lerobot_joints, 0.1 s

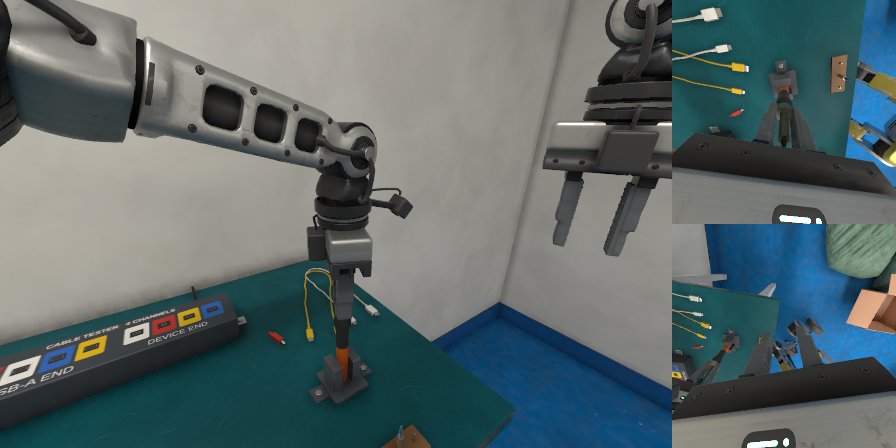R joints 146 46 -123 89 -54 102 -110, 417 -276 266, 0 0 -100, -57 -82 0, 34. L joints 133 -1 -130 75 -35 74 150, 463 -9 147, 0 0 -100, -99 -16 0, 20. Torso joints 232. Base. Camera 133 0 387, 94 0 -34, 0 -100 0
{"right_j1.pos": 146.2, "right_j2.pos": 46.0, "right_j3.pos": -122.8, "right_j4.pos": 88.7, "right_j5.pos": -54.0, "right_j6.pos": 102.4, "right_j7.pos": -109.6, "right_grip.pos": 31, "left_j1.pos": 133.3, "left_j2.pos": -0.9, "left_j3.pos": -129.9, "left_j4.pos": 74.7, "left_j5.pos": -35.1, "left_j6.pos": 73.5, "left_j7.pos": 149.9, "left_grip.pos": 18, "t1.pos": 232.4, "forward.pos": 0.0, "left.pos": 0.0, "turn_left.pos": 0.0}

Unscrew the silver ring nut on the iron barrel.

{"right_j1.pos": 146.2, "right_j2.pos": 46.1, "right_j3.pos": -122.8, "right_j4.pos": 88.7, "right_j5.pos": -54.0, "right_j6.pos": 102.4, "right_j7.pos": -109.6, "right_grip.pos": 31, "left_j1.pos": 130.0, "left_j2.pos": 1.6, "left_j3.pos": -124.5, "left_j4.pos": 74.6, "left_j5.pos": -41.1, "left_j6.pos": 76.1, "left_j7.pos": 125.9, "left_grip.pos": 31, "t1.pos": 232.4, "forward.pos": 0.0, "left.pos": 0.0, "turn_left.pos": 0.0}
